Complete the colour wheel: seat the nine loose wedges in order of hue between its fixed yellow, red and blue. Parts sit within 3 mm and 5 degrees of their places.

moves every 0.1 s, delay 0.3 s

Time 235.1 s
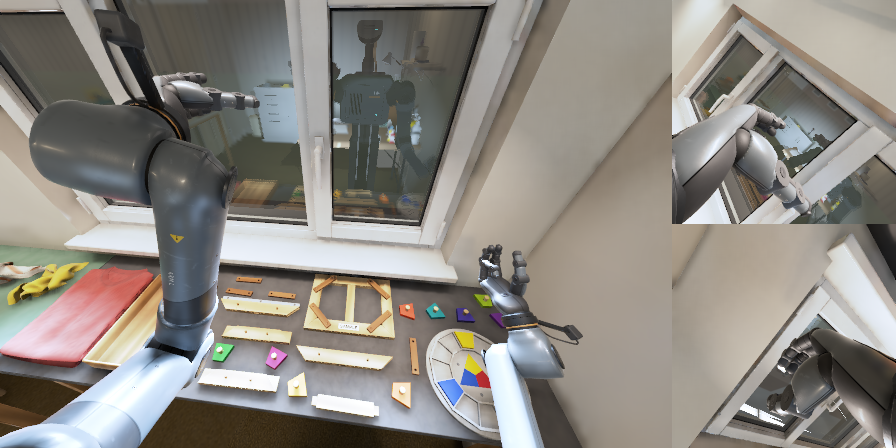C539 R603602345499416554483554583043t517517624i526576624m506576625r487540567e566626219 L454515352551507585585510448096t517513622i529394623m506393625r482393621e432603289

R507517506494498518500
R507517506494499518500
R508517505494499519500
R507516506494499519500
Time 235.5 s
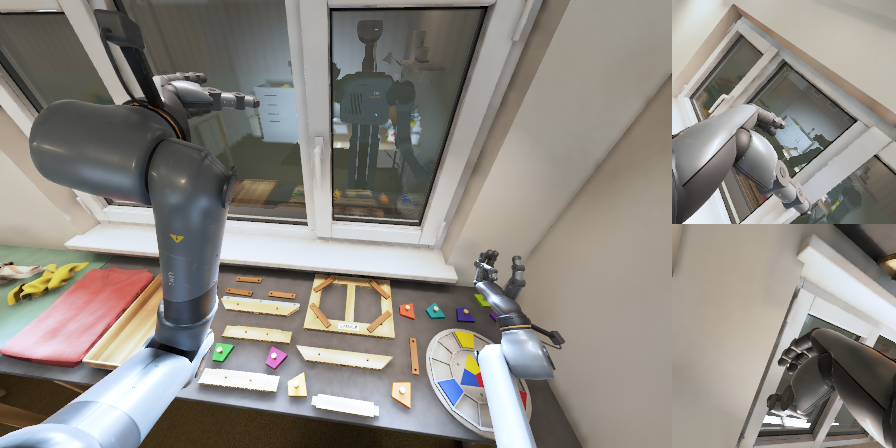C539 R606609348520423561466553578043t517517624i526576624m506576625r487540567e566626219 L454515352551507585585510448096t517513622i529394623m506393625r482393621e432603289

R508516506493499518500
R508516506493500518500
R508517506493500519500
R508516506492500519500
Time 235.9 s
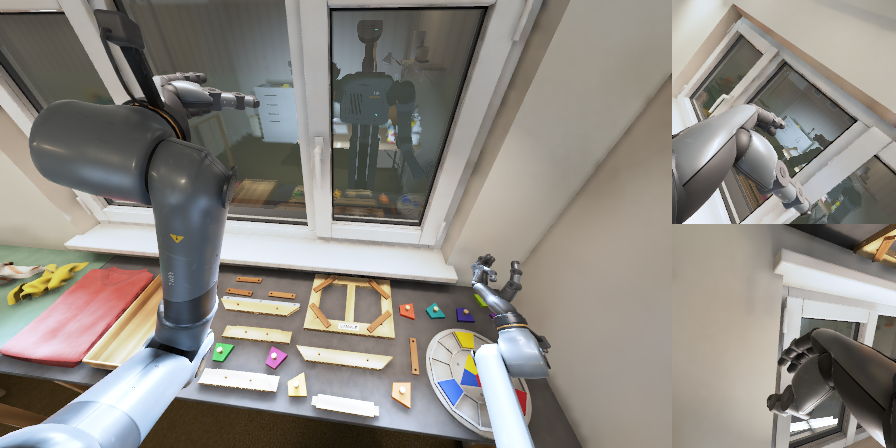C539 R611617350539438568451548573043t517517624i526576624m506576625r487540567e568626219 L454515352551507585585510448096t517513622i529394623m506393625r482393621e432603289

R508516506492500518500
R508516506492501518500
R508517506492501518500
R508516507492502518500
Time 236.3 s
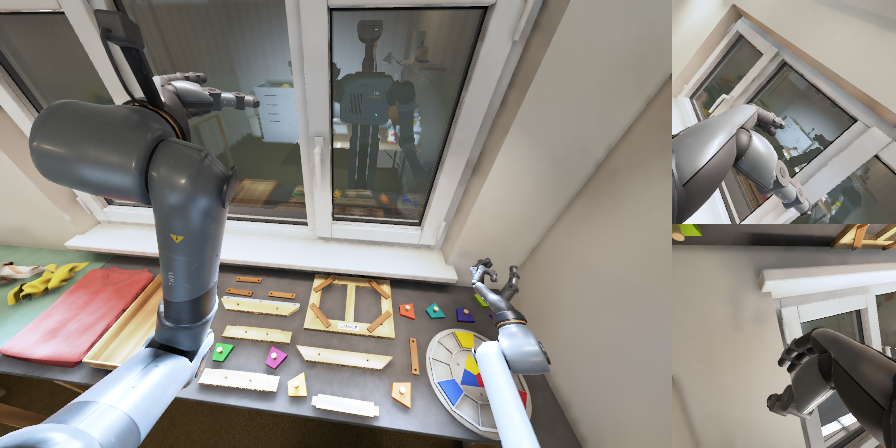C539 R614625353554459573439541568043t517517624i526576624m506576625r487540567e573625219 L454515352551507585585510448096t517513622i529394623m506393625r482393621e432603289

R509517507492502518500
R509516507492502517500
R509517507491502517500
R509517507491502518500
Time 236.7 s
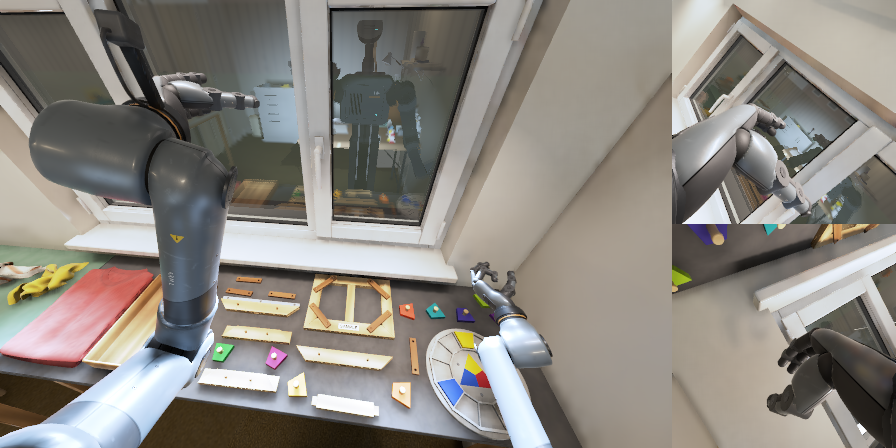C539 R619633356564483575431531565043t517517624i526576624m506576625r487540567e579623221 L454515352551507585585510448096t517513622i529394623m506393625r482393621e432603289

R509517507491503518500
R510517508491503517500
R510517508490503517500e520490513
R510517508490504517500e519489514
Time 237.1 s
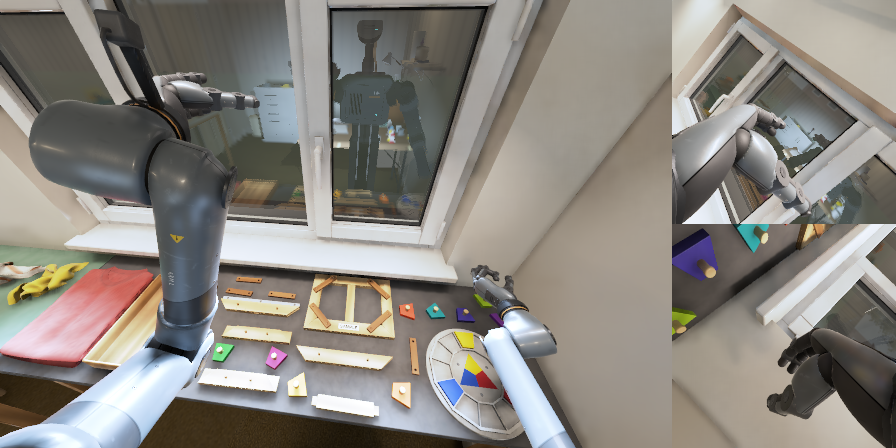C539 R623642359568510573427521565043t517517624i526576624m506576625r487540567e588620224 L454515352551507585585510448096t517513622i529394623m506393625r482393621e432603290

R509518508490504517500
R510518508491505517500
R511518508491505517500
R510519509490505517500
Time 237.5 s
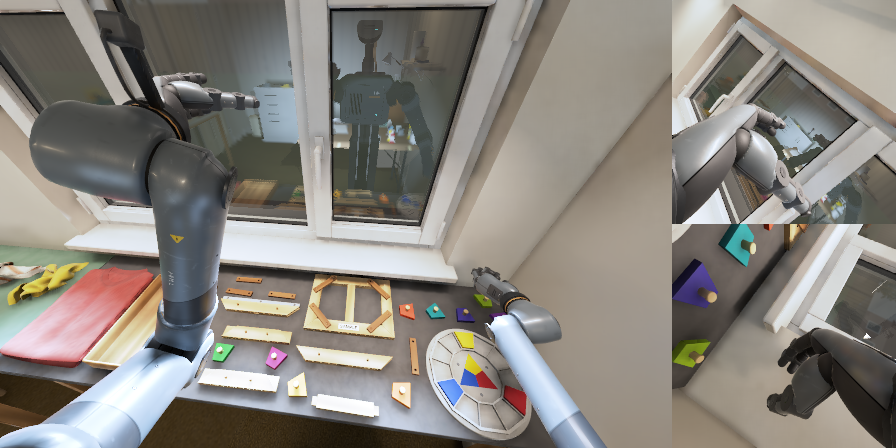C539 R627651362566537566426513567043t517517624i526576624m506576625r487540567e597615230 L454516352551507585585510448096t517513622i529394623m506393625r482393621e432603289

R510519509490505516500
R510520509490506516500
R511521509490506516500
R510520508492505515500
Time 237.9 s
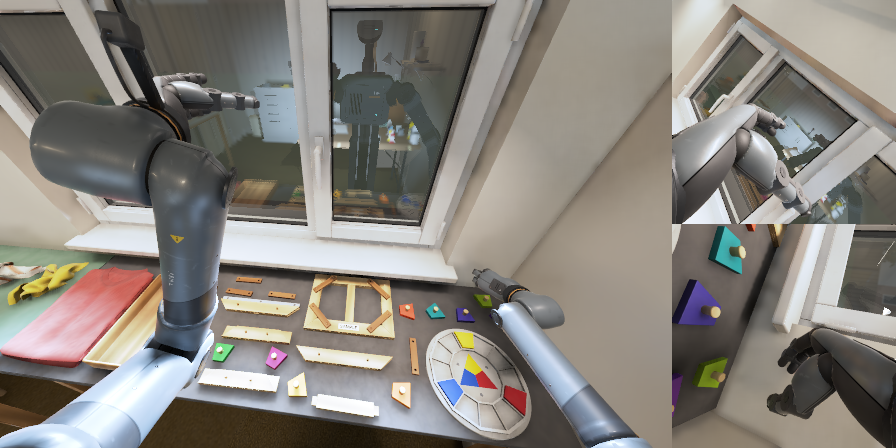C539 R631660365559560554430505571043t517517624i526576624m506576625r487540567e604609239 L454516352551507585585510448096t517513622i529394623m506393625r482393621e432603289

R508519506493505512500
R504512503496503507500
hold
hold
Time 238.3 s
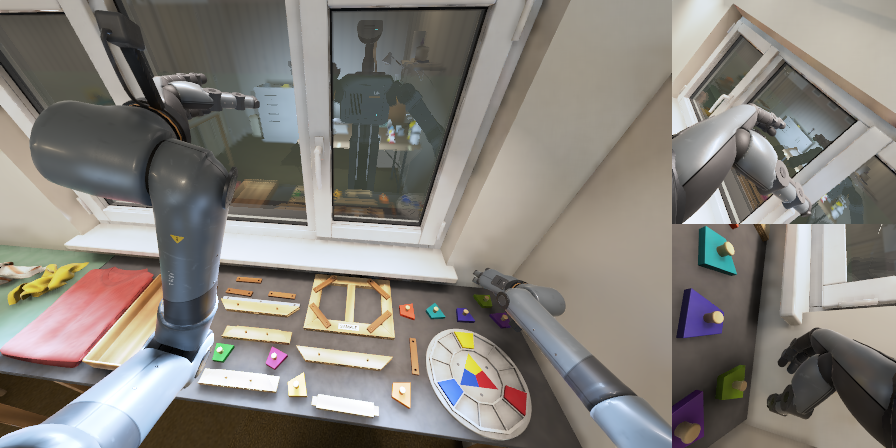C539 R636670368548578540436500577043t517517624i526576624m506576625r487540567e608603250 L454516352551507585585510448096t517513622i529394623m506393625r482393621e432603289

hold
hold
hold
R501507501499501502500
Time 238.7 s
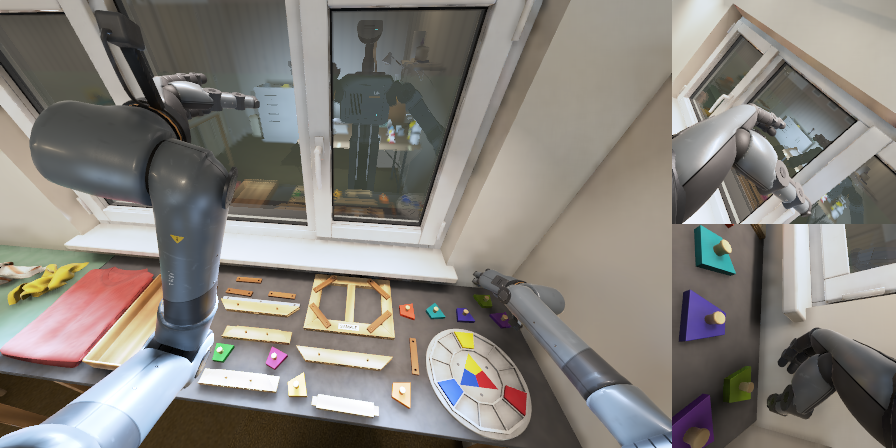C539 R636671368547579539437500577043t517517624i526576624m506576625r487540567e608603251 L454516352551507585585510448096t517513622i529394623m506393625r482393621e432603289

R502512502498501503500
R501509502
hold
hold
hold
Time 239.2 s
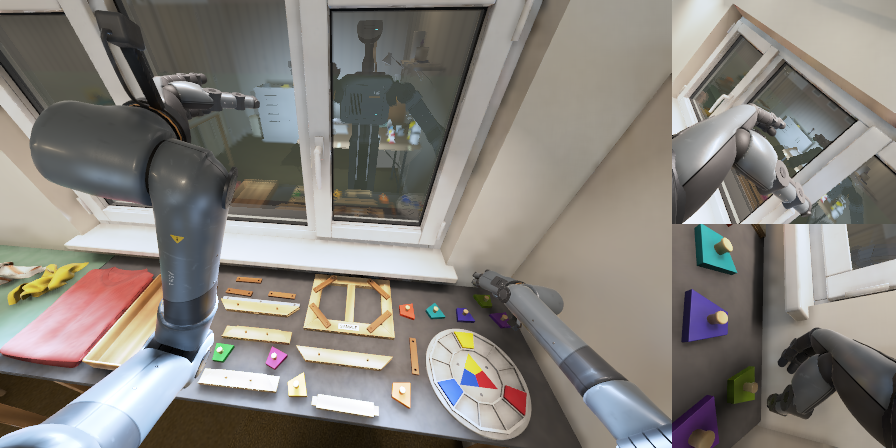C539 R636674368545581537437499578043t517517624i526576624m506576625r487540567e607603254 L454516352551507585585510448096t517513622i529394623m506393625r482393621e432603289

hold
R502501493
R504503487
R505506490
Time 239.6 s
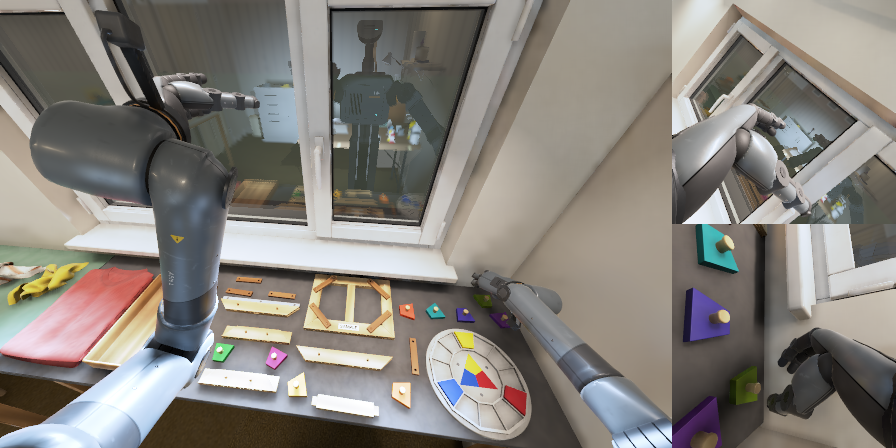C539 R636674369545581537437499578043t517517624i526576624m506576625r487540567e607603254 L454516352551507585585510448096t517513622i529394623m506393625r482393621e432603289

R503509497
R501506501
R500503501
hold
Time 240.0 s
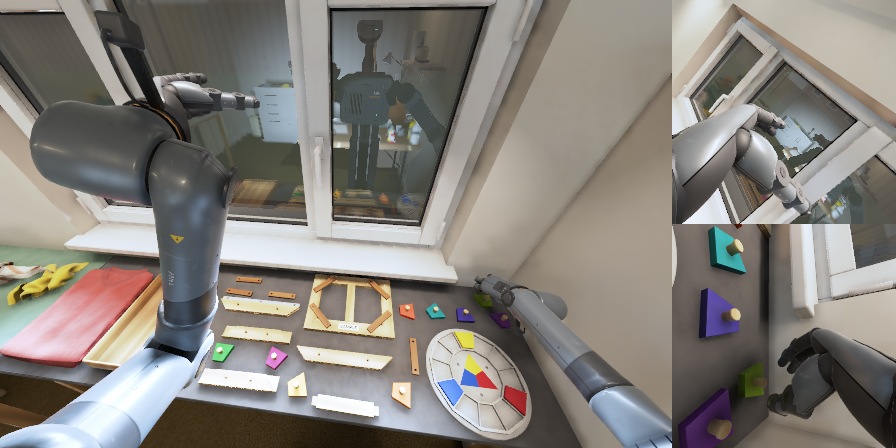C539 R638676365545581537437499578043t517517624i526576624m506576625r487540567e608603252 L454516352551507585585510448096t517513622i529394623m506393625r482393621e432603290

hold
R501507500t500503500i500498500m500497500
R502514502t500505500i500496500m500495500
R502515503m500495500
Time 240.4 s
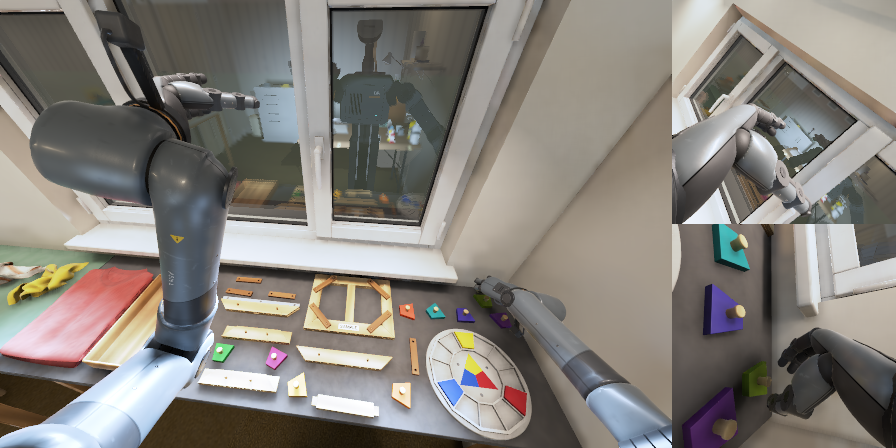C539 R638677365545581537437499578043t517517624i526576624m506576625r487540567e608603252 L454516352551507585585510448096t517513622i529394623m506393625r482393621e432603289

R502512503t500504500i500496500m500495500
R501509501t500504500i500496500m500495500
R501505500t500504500i500496500m500495500
Rt500504500i500496500m500495500
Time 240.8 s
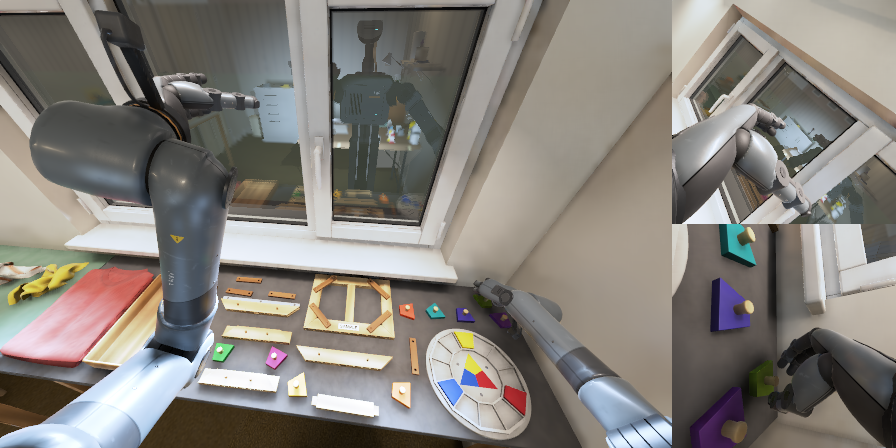C539 R639683366545581537437499578034t517521624i526572624m506571625r487540567e605603257 L454516352551507585585510448096t517513622i529394623m506393625r482393621e432603289

R500500500t500504500i500496500m500495500
Rt500504500i500496500m500495500
Rt500504500i500496500m500495500
Rt499505500i500496500m500495500
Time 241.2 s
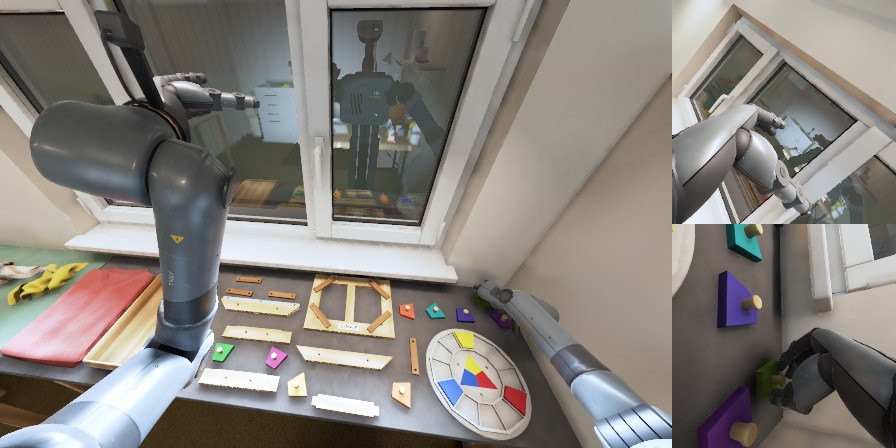C539 R639684366545581537437499578024t517526624i525567624m506565625r487540567e605603258 L454516352551507585585510448096t517513622i529394623m506393625r482393621e432603289

Rt499505500i500496500m500496500
Rt500505500i500496500
Rt500501500i500496501
Rt500503499i500500499m500497499
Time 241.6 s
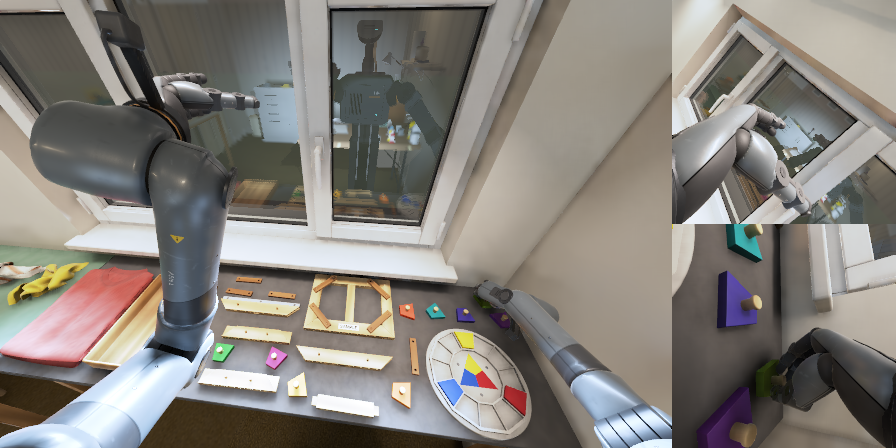C539 R639684366545581537437499578013t517531624i525562624m506559625r487540567e605603258 L454516352551507585585510448096t517513622i529394623m506393625r482393621e432603289

Rt501509497i500498498m500494497r500500498
Rt501515495i500496497m500492496r500500497
Rt501515495i500495498r500500497
Rt501511497i500496499m500493497r500500497
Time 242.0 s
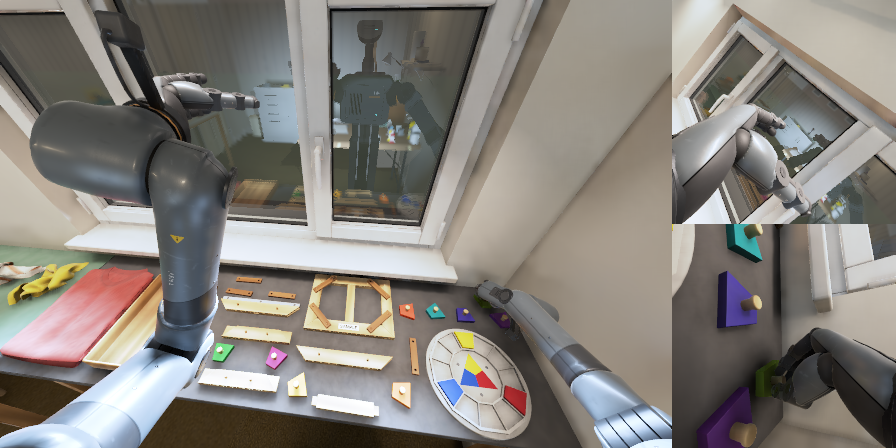C539 R639684366545581537437499578010t517533624i525559624m506558625r487540567e605603258 L454516352551507585585510448096t517513622i529394623m506393625r482393621e432603289

R500500500r500500497
R500498500r500500497
R500491500r500500497
R500481499
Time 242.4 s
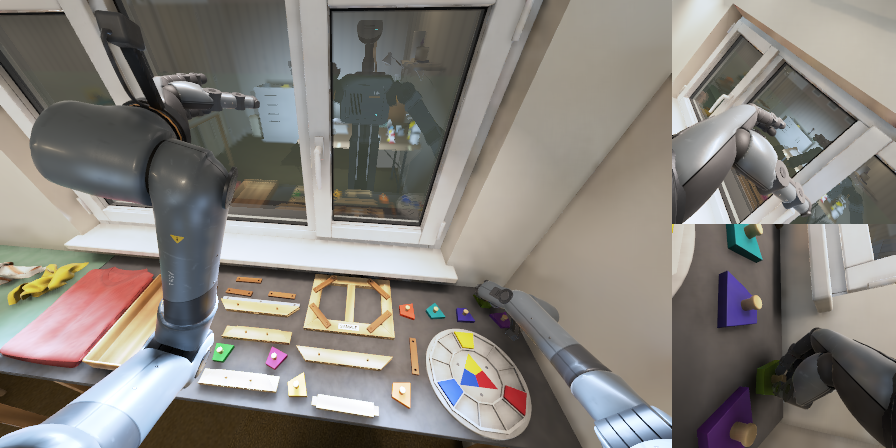C539 R639684366545581537437499578007t517535623i525559623m506558625r487540563e605603258 L454516352551507585585510448096t517513622i529394623m506393625r482393621e432603289

R496472496500499500500r500501497
R491468491500497501500e512497474
R481470483500493501500t500512496e514495467
R472475475501490501500t500513495i500494498m500492496r500501499
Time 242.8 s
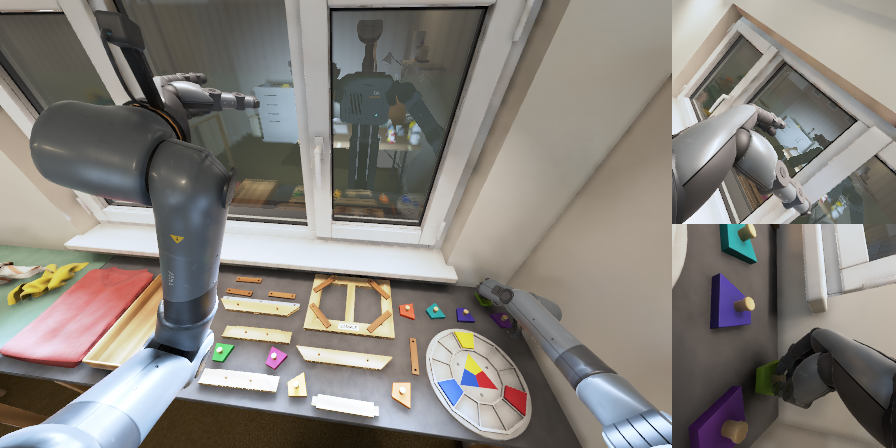C539 R639679366545581537437500578007t517535623i525559624m506557625r487540559e608602253 L454516352551507585585510448096t517513622i529394623m506393625r482393621e432603289

R467484470501488501500t500515495m500491496
R464491469501487502500t501516494i499493498r500501499
R463496468501487502500
R463499468501487502500
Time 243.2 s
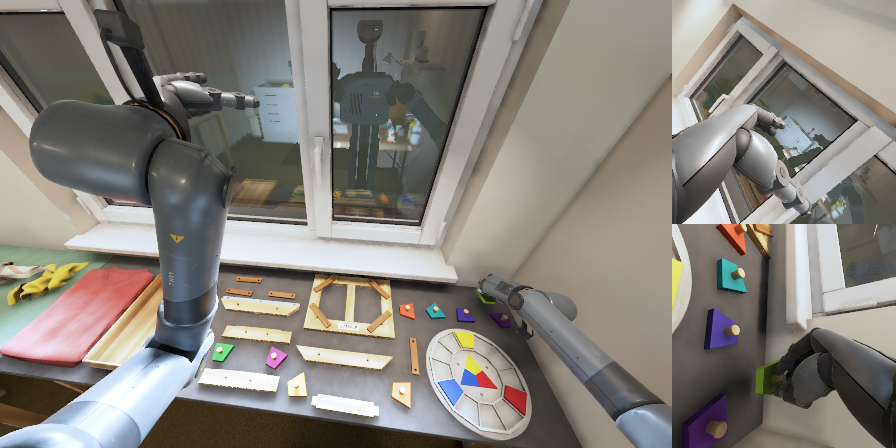C539 R630667358540581542429498570006t517535623i525559624m506557624r487542557e614599238 L454515352551507585585510448096t517513622i529394623m506393625r482393621e432603289

R463502468501487501500
R463503468501486501500
R463506468501486502500
R465507469501487502500
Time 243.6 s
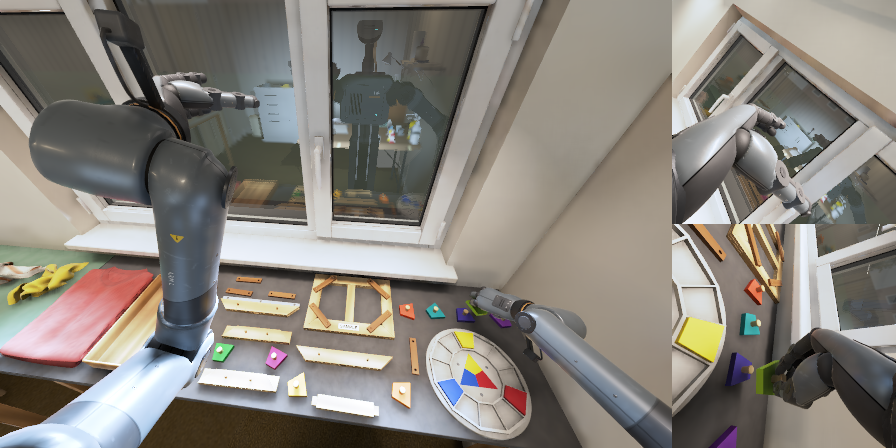C539 R614666344529581550417495556006t517536623i525559624m506557625r486543556e617593225 L454515352551507585585510448096t517513622i529394623m506393625r482393621e432603289

R469512473501489502500
R475515479501491501500
R484516487500494501500t500512496i500494498m500492496
R492515494t500509498i500495499m500493497
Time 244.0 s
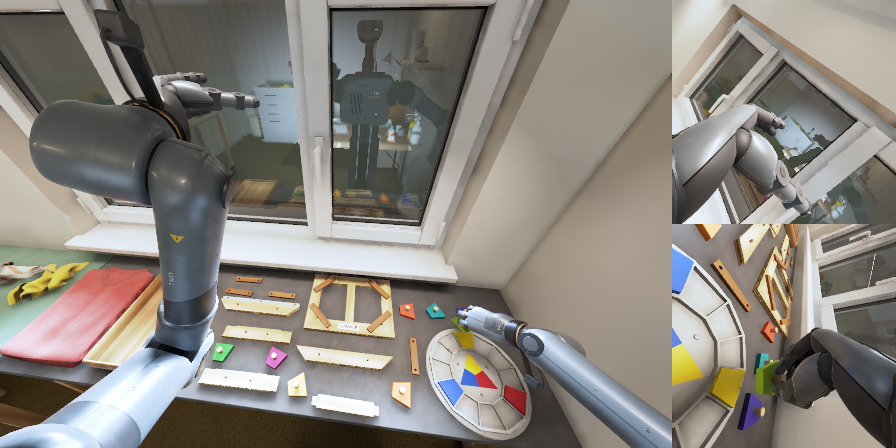C539 R598668331518581556408493539006t517536623i525559624m506557625r486543556e618590217 L454515352551507585585510448096t517513622i529394623m506393625r482393621e432603290

R497509498t500509497
Rt500510497i500496499
R501500500m500494497
hold
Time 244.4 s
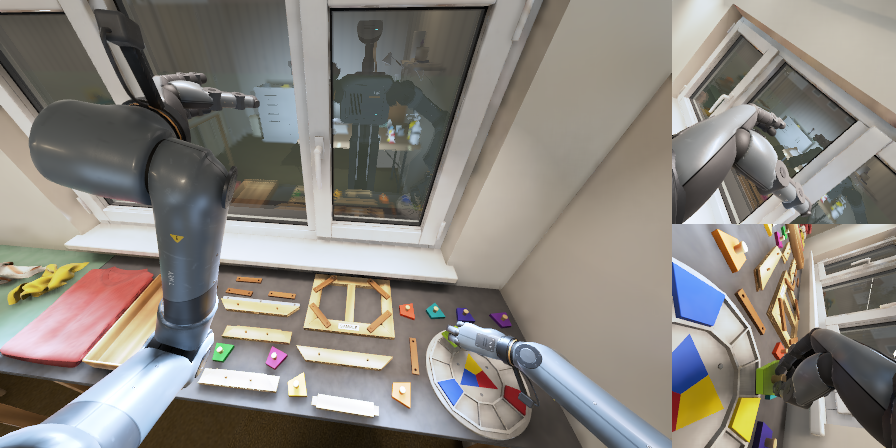C539 R592674326512581557406492532007t517535623i525559624m506557624r486543556e616593216 L454515352551507585585510448096t517513622i529394623m506393625r482393621e432603289

hold
R500505504496499499500t500509497i500497499
R500511506493499498500
R500512505494500499500t500510497i500496499
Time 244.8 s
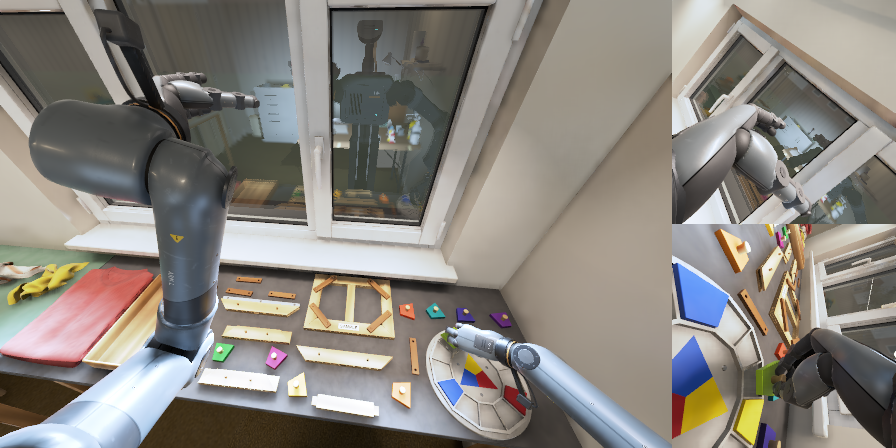C539 R592675326513581557406492532007t517535623i525559624m506557624r486543556e616593216 L454515352551507585585510448096t517513622i529394623m506393625r482393621e432603290

R500509501
R499506499t500511496
R500505498
R501503498
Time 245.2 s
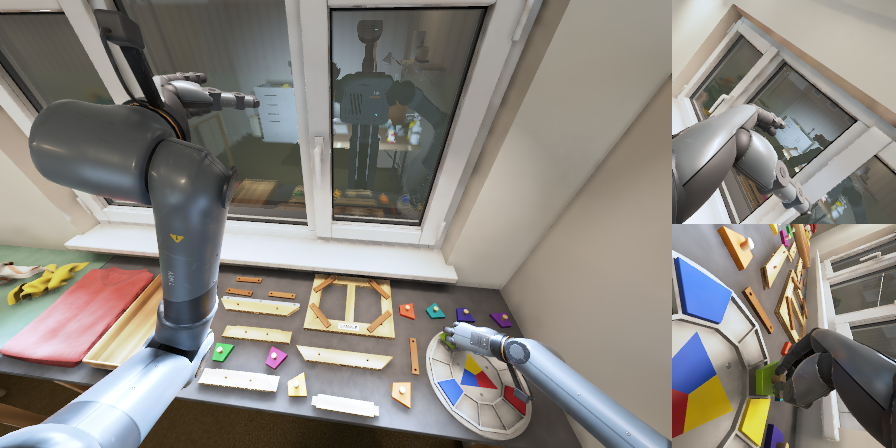C539 R592679328513585551405496532007t516535623i525559624m506556624r486543556e616594221 L454516352551507585585510448096t517513622i529394623m506393625r482393621e432603289

R501502497
R502501496i500495498m500493497
R502501496499500499500t501511497
R500501498497500498500t501510497i500496498m500494497
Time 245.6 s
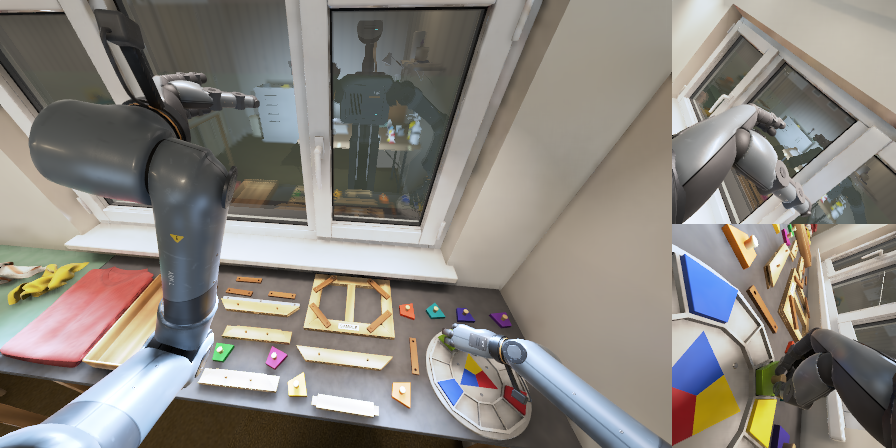C539 R592681327513585551405495532006t516535623i525559624m506557624r486543556e616595221 L454515352551507585585510448096t517513622i529394623m506393625r482393621e432603290

R499502501494500497500
R499502503494500497500
R499503503495500498500
R499502502497500499500
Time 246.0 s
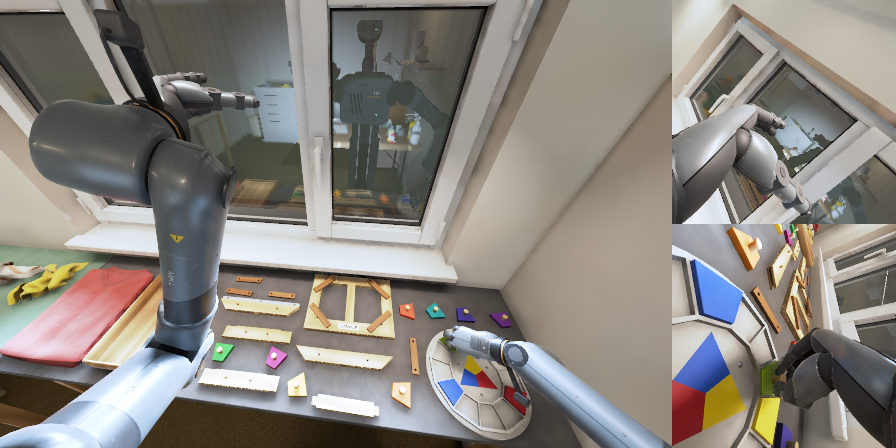C539 R593681326515586549405498532006t516535623i525559624m506556624r486543556e616594222 L454515352551507585585510448096t517513622i529394623m506393625r482393621e432603290

hold
Rt501512496i500495499m500493497
Rt501514495i500494498m500492496
Rt501511497i500495499m500494497
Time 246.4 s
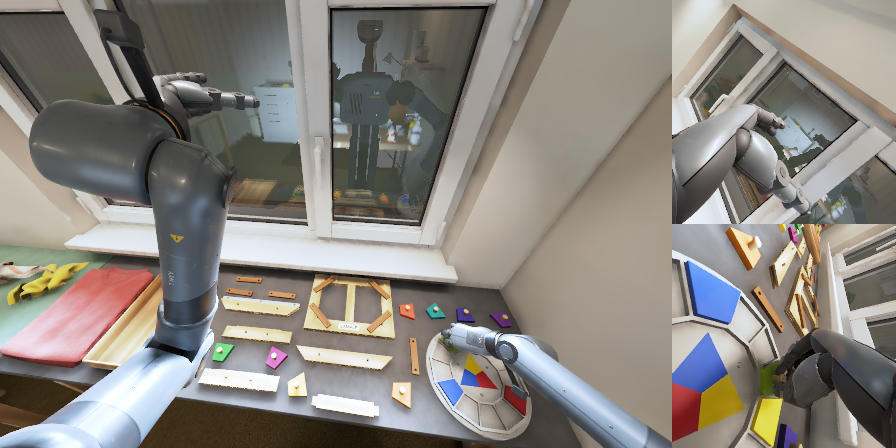C539 R593682327518588543405503532006t516535623i525559624m506557624r486543556e617594224 L454515352551507585585510448096t517513622i529394623m506393625r482393621e432603290

Rt500504499i500499499m500498499
R500500500t500499500i500501500m500501500
R500499500t500499500i500502500m500501500
R500498500t500498500i500502500m500502500
R500497500t500498500i500502500m500502500
R500495500t500494500i501506500m500508500r500499502
R500491500t501489500i501512500m500513500r500499505
